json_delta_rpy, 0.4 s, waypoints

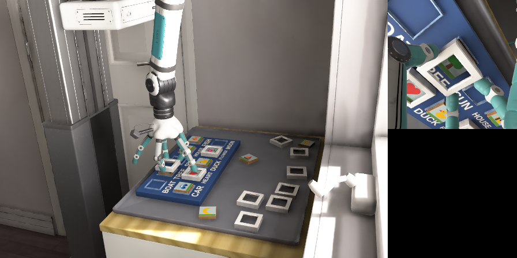R 290 -126 63, 0 0 -100, 1 100 0, 61, tips 0 -39 147, 98 -32 140, 22 31 147, -23 32 147, -98 -32 140. Camera 790 -1118 612, -35 86 -37, 93 36 -6

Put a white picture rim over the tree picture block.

{"arm": {"position": {"x": -3.9, "y": 1.5, "z": -2.7}, "rotation": {"roll": -0.1, "pitch": 0.1, "yaw": -0.1}, "grip": 0.29, "thumb": {"thumb_x": 0.0, "thumb_y": 5.7, "thumb_z": -1.8}, "index": {"index_x": -0.2, "index_y": 0.0, "index_z": 0.1}, "middle": {"middle_x": -1.0, "middle_y": -5.5, "middle_z": -1.0}, "ring": {"ring_x": 1.0, "ring_y": -4.5, "ring_z": -1.0}, "little": {"little_x": -0.7, "little_y": -0.5, "little_z": -0.1}}}
